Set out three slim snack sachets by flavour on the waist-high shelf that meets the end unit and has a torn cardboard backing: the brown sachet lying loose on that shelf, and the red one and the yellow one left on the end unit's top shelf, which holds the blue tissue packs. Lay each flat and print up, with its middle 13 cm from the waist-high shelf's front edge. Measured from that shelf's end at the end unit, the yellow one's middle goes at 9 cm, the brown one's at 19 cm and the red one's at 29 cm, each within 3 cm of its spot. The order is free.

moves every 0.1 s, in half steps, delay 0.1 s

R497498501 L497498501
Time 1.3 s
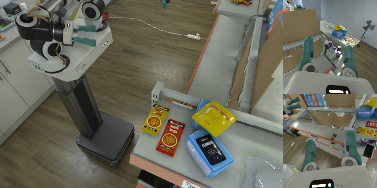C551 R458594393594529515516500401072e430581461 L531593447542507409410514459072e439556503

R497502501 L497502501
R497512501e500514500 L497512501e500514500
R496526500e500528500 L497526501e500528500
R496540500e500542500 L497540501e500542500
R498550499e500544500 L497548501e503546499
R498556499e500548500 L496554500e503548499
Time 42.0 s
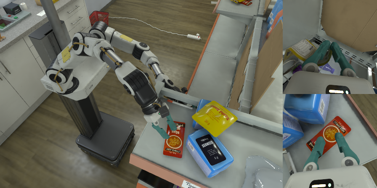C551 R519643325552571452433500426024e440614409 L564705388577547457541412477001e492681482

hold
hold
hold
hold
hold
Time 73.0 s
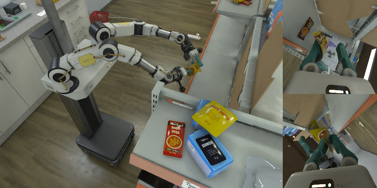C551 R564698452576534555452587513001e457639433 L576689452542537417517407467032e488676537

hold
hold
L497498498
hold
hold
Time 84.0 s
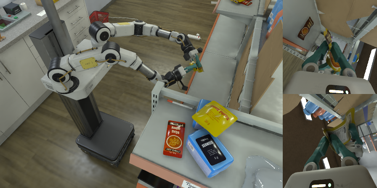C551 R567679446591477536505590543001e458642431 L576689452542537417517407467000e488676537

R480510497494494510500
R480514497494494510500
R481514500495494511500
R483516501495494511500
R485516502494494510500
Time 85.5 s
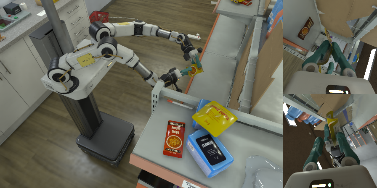C551 R560688446589500546483593533030e456636431 L576689452542537417517407467000e488676537

R499484494
R499484494
R499488494
R499492497
hold
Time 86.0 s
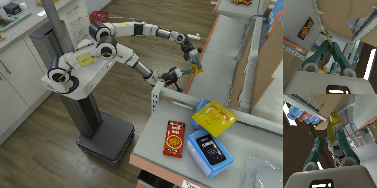C551 R561686445589500546483593533030e455634431 L576689452542537417517407467000e488676537

hold
hold
hold
hold
R491506499500502500534
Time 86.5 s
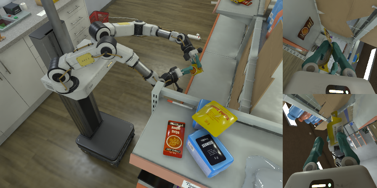C551 R561686445589500546483593533030e455634431 L576689452542537417517407467000e488676537

R487514499
R484520499
R484522499
R488520504
R497514508
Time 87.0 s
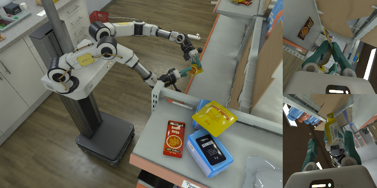C551 R559689445589500545483593533064e456635431 L576689452542537417517407467000e488676537

R513508513
R527504517
R533498518
R531496514
R518494509
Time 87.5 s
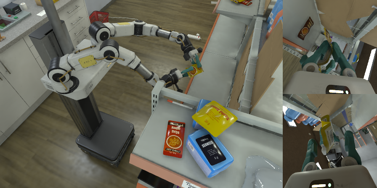C551 R563692449589500546483593533064e457640432 L576689452542537417517407467000e488676537

hold
hold
R497498498
hold
hold
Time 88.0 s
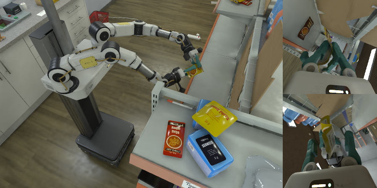C551 R566691450589500545483593533064e458642432 L576689452542537417517407467000e488676537

R496494495502500501472
R495492492503500499460
R494488491501500498460
R492488490500500500460
R492484490500500500460
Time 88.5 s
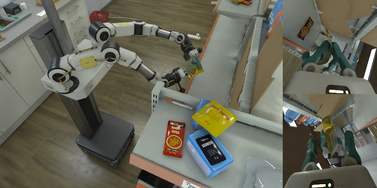C551 R566691449589499545483593534061e458642432 L576689452542537417517407467000e488676537

R491484492500500500469
hold
R495494497
R493496496
R490498494
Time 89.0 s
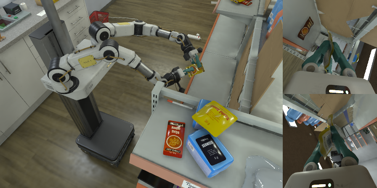C551 R565689448589500545483593534009e457639431 L576689452542537417517407467000e488676537

R487498494
R487498494
R490496496
R492498497
hold
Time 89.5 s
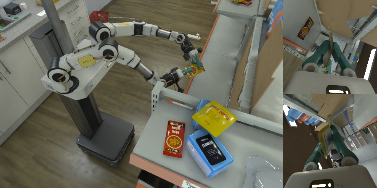C551 R563689447589500545483593534008e457638431 L576689452542537417517407467000e488676537

hold
hold
R497498498500500500492
hold
hold
